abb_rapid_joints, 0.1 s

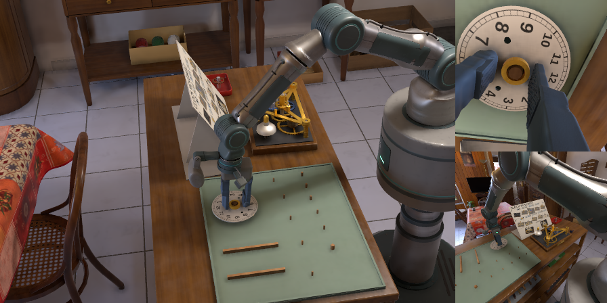R joints -25 56 76 -2 43 107, 651 289 36, 8 1 -100, 98 16 8, 40. Torso joints 165. Base. Camera 555 1607 1242, 5 -79 -61, -100 -3 -5
MoveAbsJ [-25.4,55.6,76.4,-1.8,43.4,107.5], vmax, fine, tool0;
g_MoveTo 39.8;
Set_torso [164.8];
Set_base [0.0,0.0,0.0];

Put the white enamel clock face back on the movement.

MoveAbsJ [-25.4,55.4,77.0,-1.8,42.8,107.5], vmax, fine, tool0;
Set_base [0.0,0.1,0.0];
